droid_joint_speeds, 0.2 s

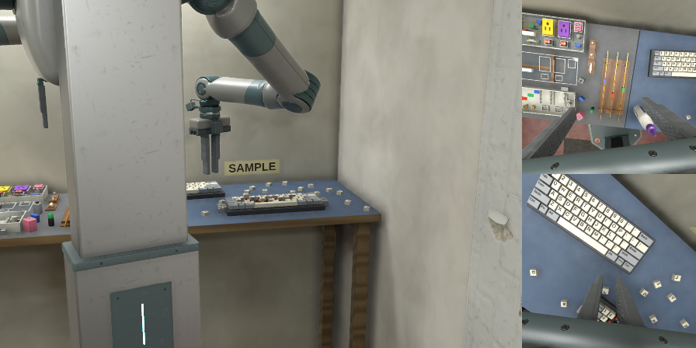R joints 21 50 -32 100 53 -91 12, 514 -426 901, 0 0 -100, 27 -96 0, 23. L joints 77 14 -87 96 77 -91 82, 569 -18 1073, 0 0 -100, 0 -100 0, 128. Torso joints 915. Base. Camera -1197 268 1334, 87 -44 -24, -45 -89 0

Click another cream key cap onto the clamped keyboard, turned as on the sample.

[-0.36, 0.13, 0.03, 0.11, -0.05, 0.28, -0.01, 0.82, 0.00, 0.00, 0.00, 0.00, 0.00, 0.00, 0.00, 0.00, 0.000, 0.000, 0.000, 0.00]
